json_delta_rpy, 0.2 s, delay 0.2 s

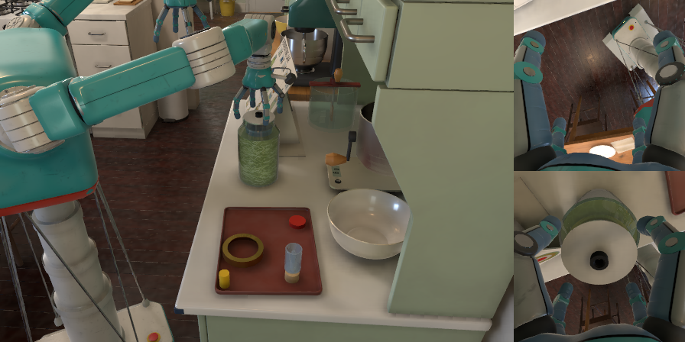R 551 -115 1065, 0 -1 -100, -99 14 0, 101, tips 0 -57 123, 56 0 124, 0 58 124, -57 0 123. L 420 91 1231, 0 0 -100, 0 -100 0, 126, tips 0 73 123, 73 0 123, 0 -73 123, -73 0 123. Base. Camera 116 -1025 1530, 36 76 -54, 91 -42 0

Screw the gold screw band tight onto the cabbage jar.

{"right": {"position": {"x": -2.9, "y": -4.6, "z": 17.2}, "rotation": {"roll": 0.0, "pitch": 0.1, "yaw": -1.5}, "grip": 0.81}}
